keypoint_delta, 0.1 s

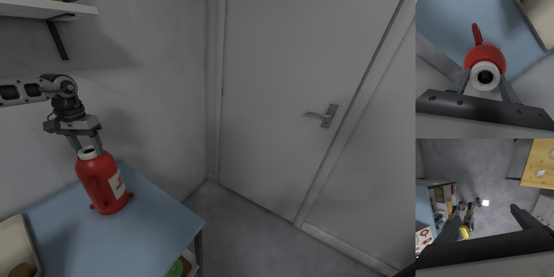R 466 34 91, 0 100 0, 96 0 -28, 110. L -391 304 423, 0 100 0, -100 0 7, 61. Base. Head 16 31. Camera 563, 0 52 86, 100 0 0

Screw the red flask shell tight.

R501500499499500500499500499 L501495499482501501516500499 B500500500
